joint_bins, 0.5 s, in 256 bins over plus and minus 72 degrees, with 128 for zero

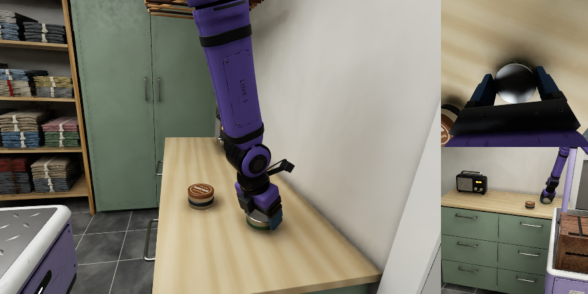R joints -44 54 -4 105 29 -3 -16, 744 355 28, 35 21 -91, 49 -87 -1, 73. Camera 521 -122 360, 21 93 -30, 98 -20 5

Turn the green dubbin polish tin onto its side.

115 128 106 112 125 193 140 172
